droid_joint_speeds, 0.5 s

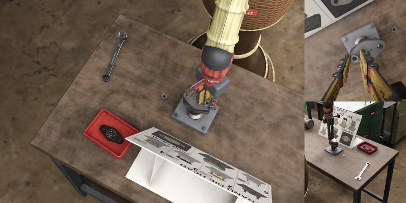R joints 12 24 41 88 0 26 -148, 560 -107 131, 0 0 -100, -69 -72 0, 24. Torso joints 371. Camera 1139 -167 1356, -41 -8 -91, -15 99 -2

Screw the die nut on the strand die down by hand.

[0.00, 0.00, 0.00, 0.00, 0.00, 0.00, 0.00, 0.95, 0.000]
